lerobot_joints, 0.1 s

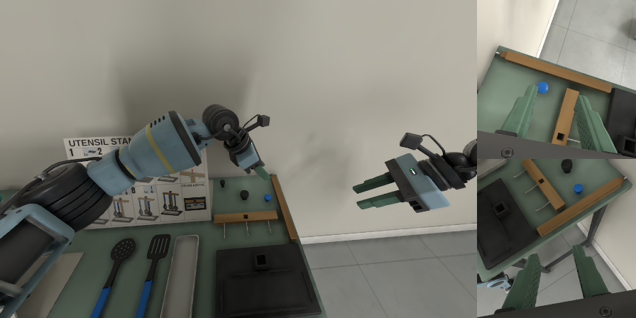R joints 115 86 -85 120 -64 62 -42, 434 -316 210, 22 59 -78, 94 -34 1, 37. L joints 106 10 -72 79 -94 70 -17, 558 -96 189, 8 -56 -82, -99 -13 0, 44. Torso joints 403. Base. Head -3 40. Camera 200 -4 537, 76 -4 -64, -5 -100 0
{"right_j1.pos": 114.9, "right_j2.pos": 86.3, "right_j3.pos": -84.7, "right_j4.pos": 119.8, "right_j5.pos": -63.9, "right_j6.pos": 61.9, "right_j7.pos": -42.3, "right_grip.pos": 34, "left_j1.pos": 105.7, "left_j2.pos": 10.3, "left_j3.pos": -72.4, "left_j4.pos": 79.3, "left_j5.pos": -94.1, "left_j6.pos": 69.7, "left_j7.pos": -17.4, "left_grip.pos": 40, "t1.pos": 403.1, "forward.pos": 0.0, "left.pos": 0.0, "turn_left.pos": 0.0, "pan.pos": -2.8, "tilt.pos": 40.1}

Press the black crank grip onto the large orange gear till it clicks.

{"right_j1.pos": 114.8, "right_j2.pos": 86.3, "right_j3.pos": -84.7, "right_j4.pos": 119.8, "right_j5.pos": -63.8, "right_j6.pos": 61.9, "right_j7.pos": -42.3, "right_grip.pos": 34, "left_j1.pos": 102.1, "left_j2.pos": 7.3, "left_j3.pos": -74.9, "left_j4.pos": 74.3, "left_j5.pos": -97.9, "left_j6.pos": 65.0, "left_j7.pos": -17.7, "left_grip.pos": 40, "t1.pos": 403.1, "forward.pos": 0.0, "left.pos": 0.2, "turn_left.pos": 0.0, "pan.pos": -2.8, "tilt.pos": 40.1}
